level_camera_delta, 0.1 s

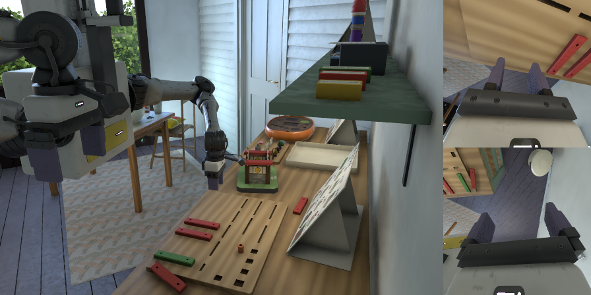R -229 189 488, 0 100 0, -27 0 -96, 94. L -35 572 1192, 0 100 1, -29 1 -96, 44. Base. Camera 690, -1 34 94, 100 2 0

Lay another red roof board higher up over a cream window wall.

R500500500500500500500 L481513453500503500500 B500500500
